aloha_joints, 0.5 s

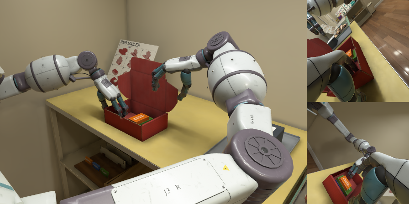R joints 123 23 -66 69 128 -81 -72, 815 64 1042, 2 37 -93, -45 83 32, 77, tips 21 9 153, 30 107 155, 6 106 154. L joints 102 63 -55 98 104 -75 -58, 752 329 884, 20 3 -98, -10 99 1, 62, tips 21 -17 153, 30 -99 154, 6 -99 155. Torso joints 274. Base. Camera 141 -510 1377, 66 64 -40, 70 -72 0
[1.783, 1.103, -0.953, 1.713, 1.820, -1.301, -1.006, 0.52, 0.021, -0.017, 0.153, 0.030, -0.099, 0.154, 0.006, -0.099, 0.155, 2.153, 0.401, -1.156, 1.205, 2.242, -1.411, -1.249, 0.65, 0.021, 0.009, 0.153, 0.030, 0.107, 0.155, 0.006, 0.106, 0.154, 0.274, 0.000, 0.000, 0.000]

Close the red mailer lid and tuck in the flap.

[1.750, 1.102, -0.955, 1.711, 1.810, -1.274, -1.025, 0.52, 0.021, -0.017, 0.153, 0.030, -0.099, 0.154, 0.006, -0.099, 0.155, 2.196, 0.218, -1.169, 0.874, 2.272, -1.620, -1.493, 0.65, 0.021, 0.009, 0.153, 0.030, 0.107, 0.155, 0.006, 0.107, 0.154, 0.273, 0.000, 0.000, 0.000]
